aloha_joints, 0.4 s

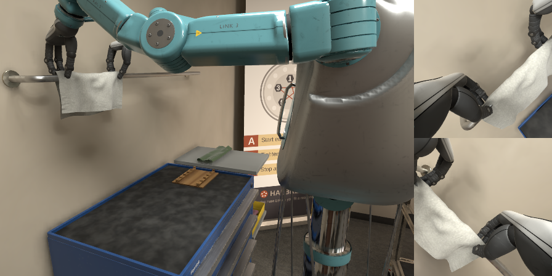R joints 96 -8 -82 40 45 -59 53, 685 43 1431, 35 2 -94, 93 7 35, 15, tips 16 32 125, 22 62 127, 4 61 127. L joints 83 10 -19 45 22 -83 4, 685 239 1434, 7 0 -100, -100 6 -7, 12, tips 16 -35 124, 21 -62 126, 3 -62 126. Torso joints 600. Base. Camera 27 760 1439, 40 -88 -24, -91 -41 -1
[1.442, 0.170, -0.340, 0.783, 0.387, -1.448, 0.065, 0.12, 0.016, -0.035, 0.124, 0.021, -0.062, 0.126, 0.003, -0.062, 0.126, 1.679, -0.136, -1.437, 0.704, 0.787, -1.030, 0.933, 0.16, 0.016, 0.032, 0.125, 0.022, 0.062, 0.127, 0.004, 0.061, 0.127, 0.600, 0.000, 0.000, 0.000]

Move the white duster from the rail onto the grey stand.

[1.449, 0.169, -0.340, 0.772, 0.388, -1.450, 0.062, 0.00, 0.016, -0.041, 0.122, 0.021, -0.056, 0.124, 0.004, -0.057, 0.124, 1.684, -0.134, -1.432, 0.710, 0.792, -1.038, 0.928, 0.00, 0.016, 0.042, 0.122, 0.020, 0.051, 0.123, 0.005, 0.054, 0.124, 0.600, 0.000, 0.000, 0.000]
